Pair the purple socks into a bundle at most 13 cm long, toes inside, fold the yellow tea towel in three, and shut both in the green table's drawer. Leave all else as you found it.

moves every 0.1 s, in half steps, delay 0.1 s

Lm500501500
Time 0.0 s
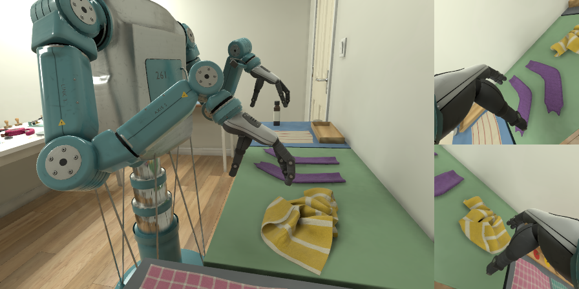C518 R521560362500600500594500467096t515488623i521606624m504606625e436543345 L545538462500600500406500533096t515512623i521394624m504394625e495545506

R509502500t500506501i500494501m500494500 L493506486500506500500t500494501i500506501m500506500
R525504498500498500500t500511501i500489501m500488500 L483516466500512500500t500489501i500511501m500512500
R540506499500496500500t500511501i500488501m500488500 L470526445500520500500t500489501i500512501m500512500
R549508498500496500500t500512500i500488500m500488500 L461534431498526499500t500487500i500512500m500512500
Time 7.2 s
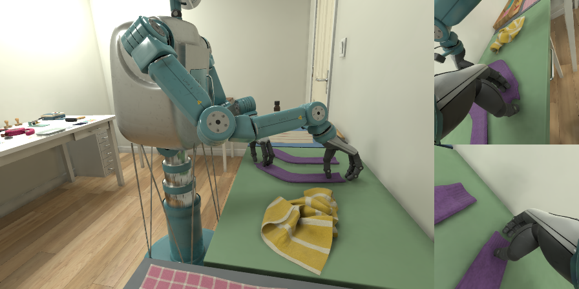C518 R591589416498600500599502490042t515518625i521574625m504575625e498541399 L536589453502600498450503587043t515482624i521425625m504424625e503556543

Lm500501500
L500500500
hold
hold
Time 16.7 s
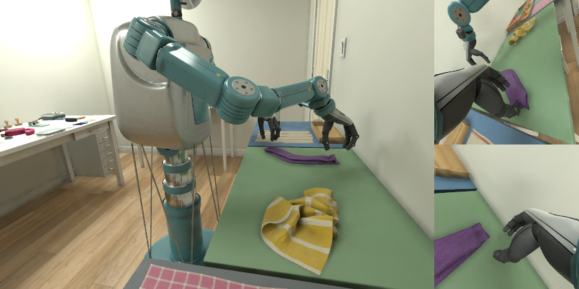C518 R598573437501600500599499511050t515514624i521579625m504580625e512525395 L551578491506599488455514588050t515486624i521421625m504420625e503542581

R481482451499466502500
R481482451502466501500
R482480452502466501500
R483480450500466500500
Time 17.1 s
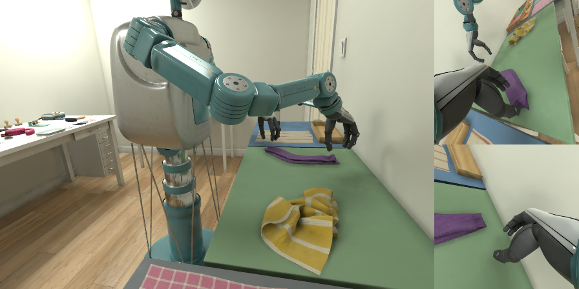C518 R594569427500600500594500535050t515514624i521579625m504580625e508522383 L551578491506599488455514588050t515486624i521421625m504420625e503542581

R482482452500466500500
R482484454500466500500
R483484459500470500500
R487486466500476500500
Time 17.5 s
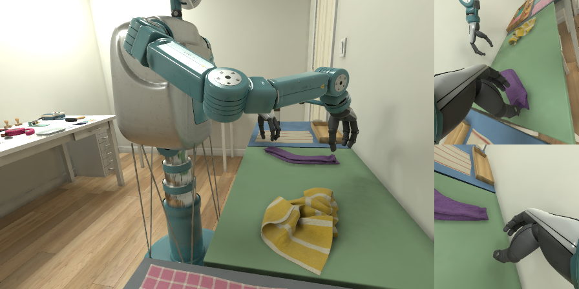C518 R590565418500600500584500554050t515514624i521579625m504580625e504518376 L551578491506599488455514588050t515486624i521421625m504420625e503542581

R491490476499484502500
hold
R499500497500498500500
hold
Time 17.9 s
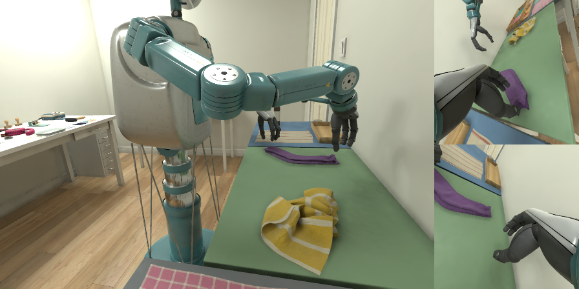C518 R588562412500600500575500567050t515514624i521579625m504580625e503517374 L551578491506599488455514588050t515486624i521421625m504420625e503542581

hold
L498514499
L498528499
L499538497
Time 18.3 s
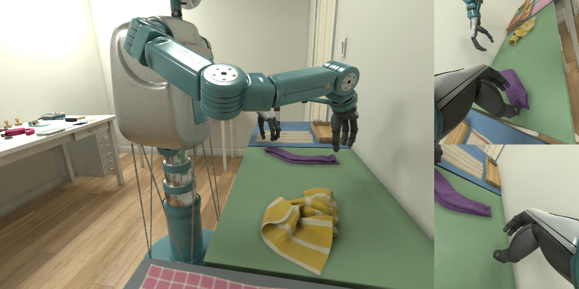C518 R588563412500600500575499567050t515514624i521579625m504580625e503517374 L551579491506599488455514588050t515486624i521421625m504420625e503542581

L501538498
L500536500
L500532500
L500520500
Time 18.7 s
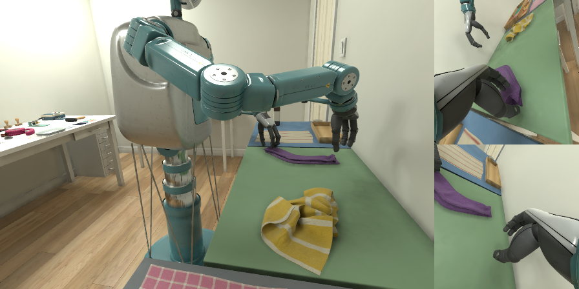C518 R588563412500600500575499567050t515514624i521579625m504580625e503517374 L551585491506599488455514588050t515486624i521421625m504420625e501544580

hold
R500500500 L500504500501500498500
hold
hold
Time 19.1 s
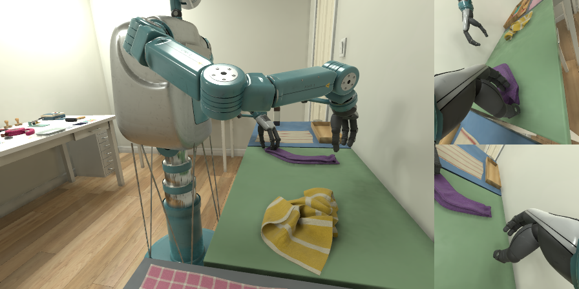C518 R588563412500600500575499567050t515514624i521579625m504580625e503517374 L551588491506599488455513588051t515486624i521421625m504420625e500544579

hold
L500506500498500499500t500494500i500505500m500505500
L501506498
L501506498496500498500i500505500m500505500
L503506495i500505500m500505500
